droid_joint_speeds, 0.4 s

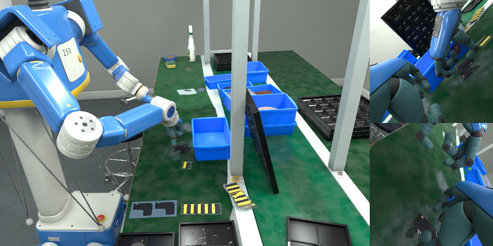R joints 37 42 -59 101 -119 47 154, 493 -40 722, 14 -3 -99, 18 98 0, 24, tips 16 19 107, 17 74 108, 6 43 74. L joints 14 38 -57 129 -12 -72 61, 434 56 767, 25 -6 -97, -94 21 -26, 18, tips 17 -24 107, 17 -70 107, 6 -44 74. Torso joints 571. Base. Camera 607 -1076 1345, -7 89 -46, 100 5 -5

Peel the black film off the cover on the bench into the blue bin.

[0.00, -0.01, 0.00, 0.00, -0.01, 0.00, 0.00, 0.75, 0.000, 0.000, -0.003, 0.000, 0.000, 0.000, 0.000, 0.000, 0.000, 0.00, 0.00, 0.00, 0.00, 0.00, 0.00, 0.00, 0.82, 0.000, 0.000, 0.000, 0.000, 0.000, 0.000, 0.000, 0.000, 0.000, 0.000, 0.000, 0.000, 0.000]
